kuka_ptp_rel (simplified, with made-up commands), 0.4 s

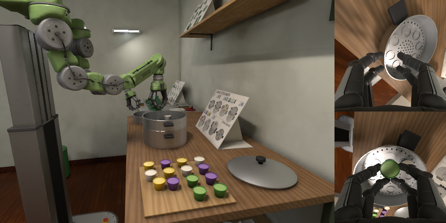R joints -30 16 49 52 107 162 117, 519 53 1037, 0 -1 -100, 94 34 0, 34, tips 18 -25 146, 18 25 147, -18 8 147, -18 -8 147. L joints 60 -6 58 52 158 130 -133, 391 529 942, 35 -22 -91, 77 -48 41, 29, tips 18 23 146, 18 -23 146, -18 -23 146, -18 23 147. Torso joints 792. Base. Camera 365 -1035 1242, 18 96 -21, 98 -19 -2

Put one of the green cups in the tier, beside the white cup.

R: PTP_REL {A1 -0.19, A2 0.55, A3 -1.22, A4 0.49, A5 0.44, A6 -0.51, A7 0.65}
R: GRIP(19.6)
L: PTP_REL {A1 0.02, A2 0.28, A3 -0.20, A4 -0.21, A5 0.07, A6 -0.11, A7 0.02}
L: GRIP(29.1)
